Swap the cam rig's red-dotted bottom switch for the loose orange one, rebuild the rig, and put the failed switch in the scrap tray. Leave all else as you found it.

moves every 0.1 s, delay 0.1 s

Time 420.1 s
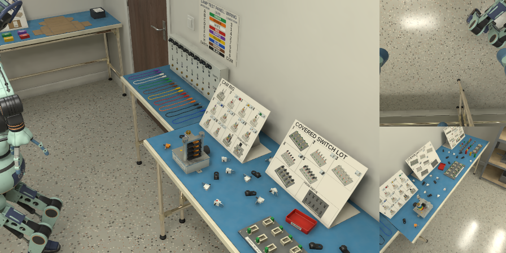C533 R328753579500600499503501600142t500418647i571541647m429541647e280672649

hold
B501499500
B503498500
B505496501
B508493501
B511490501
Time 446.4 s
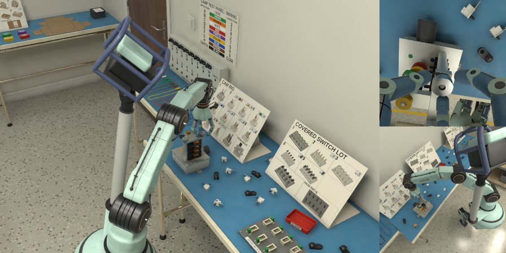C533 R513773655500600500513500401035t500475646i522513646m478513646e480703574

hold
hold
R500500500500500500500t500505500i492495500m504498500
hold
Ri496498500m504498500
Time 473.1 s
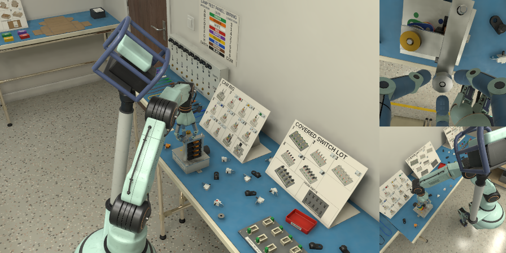C533 R493773643500600501522501403035t500474647i522513646m478512646e472689561

hold
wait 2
Rt500505500i492495501m508496501
hold
Rt500505500i496498500m504498500
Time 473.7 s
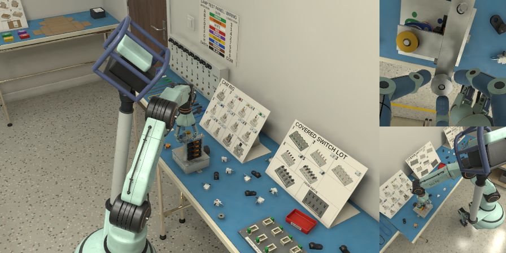C533 R493774643500600500522501403033t500475647i521512646m479512646e472689562

Rt500505500i497498499m502499499
Rt500504498i494496497m506496497
Rt500509496i486492493m515492493
Rt500515492i479488488m521488488
Rt500516492i478488487m522487487
R500500500500488500500
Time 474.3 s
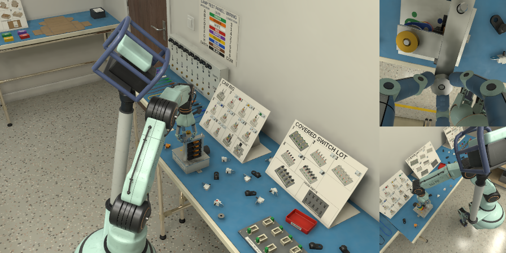C533 R493774643500600500522501403021t500480646i515509647m484509647e472689562

R500500500500466500500
R500500500501450500500m522489488
R500499500501445500500
R499499500500446500500
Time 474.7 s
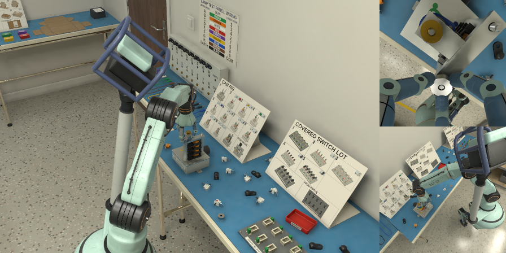C533 R493774643500600501570501428021t500480646i515509647m484508647e472689562

R499500500500445500500
R500500499500446500500
R500500499500445500500
R500500499500444501500
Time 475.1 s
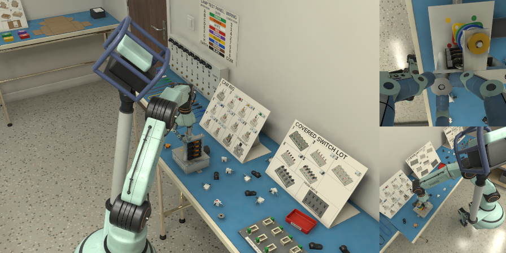C533 R493774644500600500600500503021t500480646i515509647m484509647e472689562

R500500499500445501500
R500500499501445500500
R500500499501445500500
R500500498500446500500
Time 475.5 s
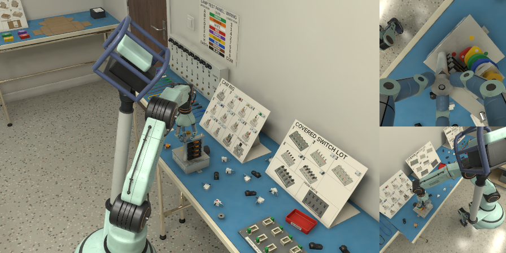C533 R493774644500600501565499576021t500480646i515509647m484509647e472689562

R500500499500445500500
R501500499500445500500
R501500499500444500500
R501500499500445500500
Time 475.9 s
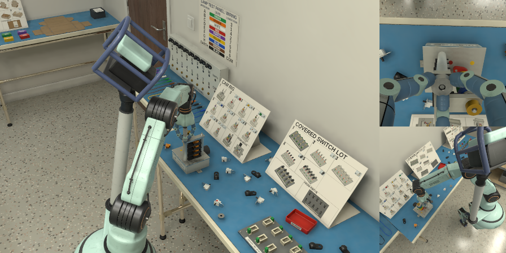C533 R492774644500600501487499599021t500481646i515509647m484509647e472689562

R501500499500446500500
R501500499500445500500
R501500499500446500500
R502500499500445500500
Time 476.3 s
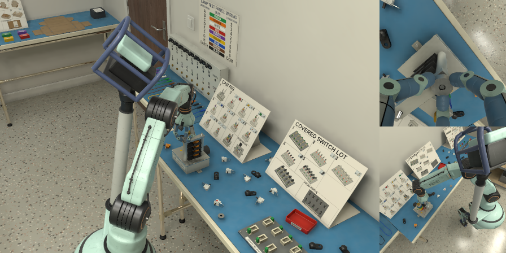C533 R492774643499600501419499558021t500481646i515509647m484509647e472689562

R502500499501445500500
R501500500501446499500i480486487m522489487
R501500500501445499500
R501500500500445500500
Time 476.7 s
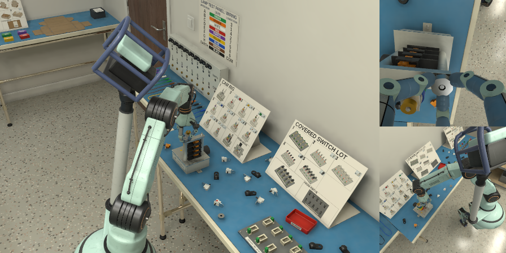C533 R492774643500600501402500478021t500481646i515509647m484509647e472689562

R501500500500446500500
R501500500501457500500
R501500500501479500500
R501500500500495500500
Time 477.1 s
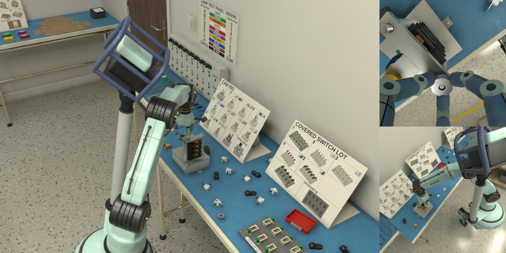C533 R492774643499600501438500422021t500481646i515509647m484510647e472689562

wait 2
Rt500507497i489494494m511494494
Rt500499500i499500500m501500500
Rt500498500i502501500m498501500
Rt500496500i504502500m497502500
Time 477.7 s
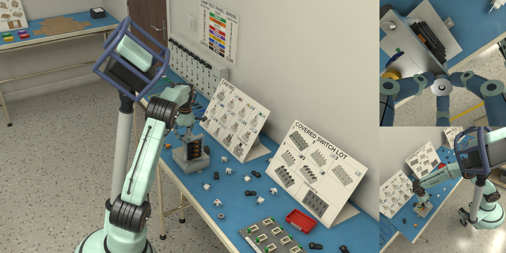C533 R493773643499600500439500421024t500479646i516510647m483510647e472689562

Rt500495500i507503499m495503499
Rm495503499
Rt500499501i504502500m497501500
Ri501501500m499500500
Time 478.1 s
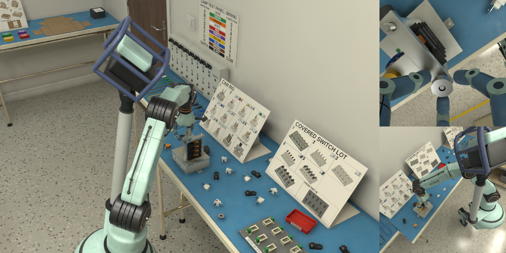C533 R493774643499600501439500421035t500474646i522512646m478513646e472689562

R500500500500513500500
R500500500500535500500
R500500500499550500500
R500499500499553500500t500499500
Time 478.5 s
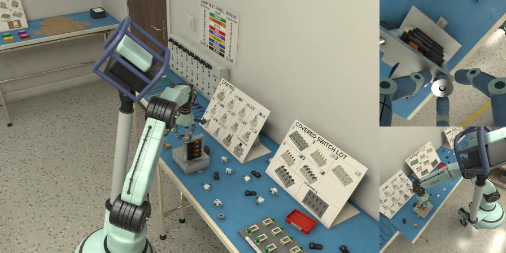C533 R493774643499600501416500446035t500475647i522513646m477513647e472689561

R500500501499555499500
R500500500500555500500
R500500500500555500500
R500500500499554500500
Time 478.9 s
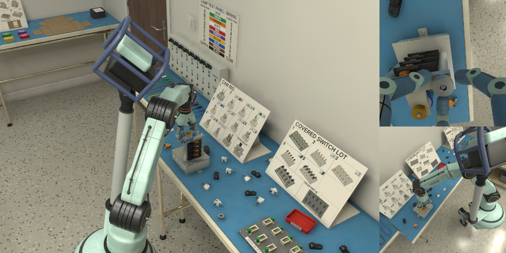C533 R493773643500600501403499525036t500474647i522513646m477513647e472689561

R499500500499555500500
R500500500500555500500
R500500500500555500500
R500500500499555500500
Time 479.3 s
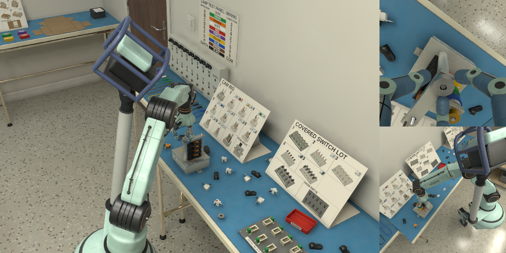C533 R493773643500600501453499588036t500474647i522513646m477513647e472689561

R500500500499555500500
R500500500500555500500
R500500500500555500500
R500500500500556500500
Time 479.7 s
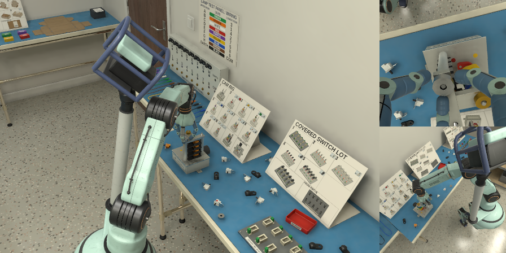C533 R493773643500600500534500594036t500474647i522513646m477513647e472689562

R500500500500555500500
R500500500500555500500
R500500500500554500500
R500500500500555500500
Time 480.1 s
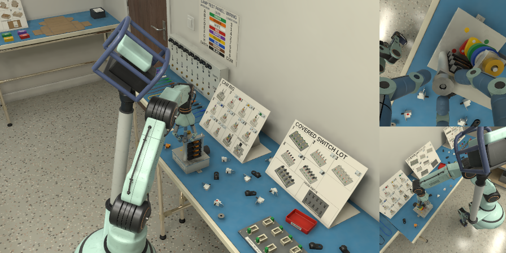C533 R493773643500600501592500538036t500474647i522513646m477513647e472689562

R500500500499555500500
R500500500499555500500
R500500500500554500500
R500500500500554500500
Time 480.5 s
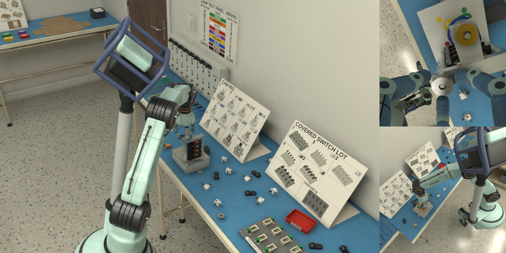C533 R493773643500600500590500457036t500474647i522513646m477513647e472689562

R500500500500555500500
R500500500500555500500
R500500500500542500500
R500500500499520500500
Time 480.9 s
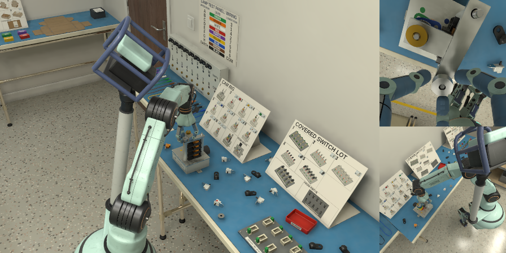C533 R493773643500600501531501405036t500474647i522513646m477513647e472689561

hold
R500500500500500500500
hold
hold
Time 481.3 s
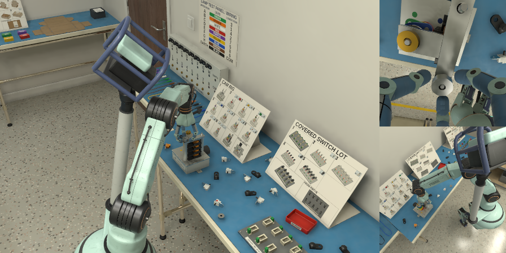C533 R493773643500600500522501402036t500474647i522513646m477513647e472689562

Rt500506500i491495500m504497500
hold
Rt500506500i496498500m504498500
Rt500501500m505498500
